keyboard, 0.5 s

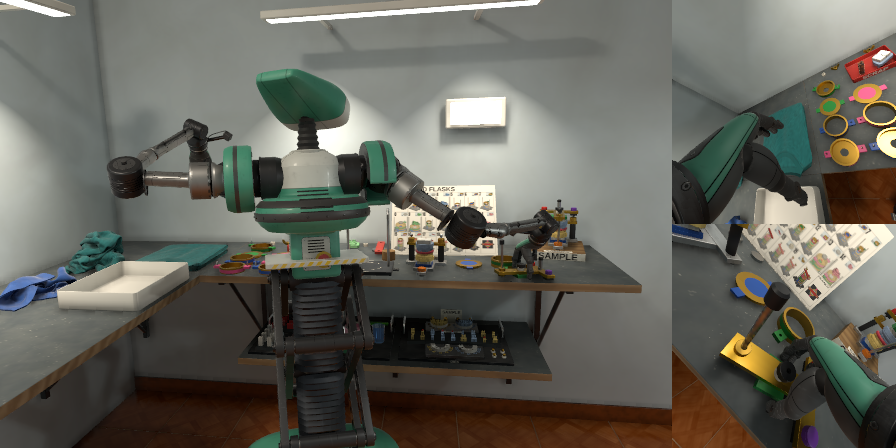R 626 508 1686, 0 100 2, -12 -2 99, 68, tips 15 6 124, 24 88 126, 6 89 125, -10 40 66, -21 39 59. L -465 188 1810, -1 100 -1, 16 0 -99, 96, tips 15 12 123, 21 -106 124, 4 -106 125, -13 -107 122, -28 -104 102. Base. Camera 523, -1 19 98, 100 3 0

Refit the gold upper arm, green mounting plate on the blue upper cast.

R> x28 thumb 0 10 0 index 0 -12 0 middle 0 -13 0 ring 0 -1 -1
